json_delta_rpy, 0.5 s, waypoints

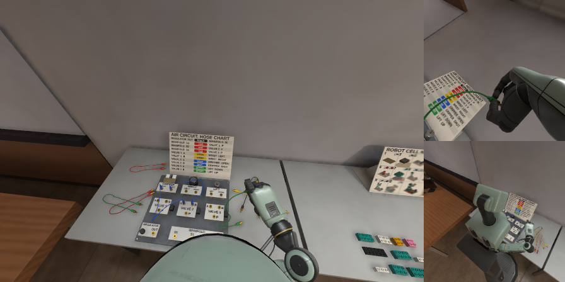R 412 -129 335, 75 19 -63, 56 30 77, 0, tips 23 42 128, 26 67 131, 8 54 75, -13 52 67. Base. Head 3 44. Camera 112 5 889, 72 4 -70, 5 -100 0

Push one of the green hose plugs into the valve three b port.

{"arm": {"position": {"x": 9.7, "y": 34.4, "z": -61.0}, "rotation": {"roll": 23.6, "pitch": 21.1, "yaw": 11.1}, "thumb": {"thumb_x": 2.1, "thumb_y": 18.4, "thumb_z": -9.8}, "index": {"index_x": 2.3, "index_y": -18.1, "index_z": -12.2}, "middle": {"middle_x": 0.0, "middle_y": -0.1, "middle_z": 0.0}, "ring": {"ring_x": 0.0, "ring_y": 0.0, "ring_z": 0.1}}}
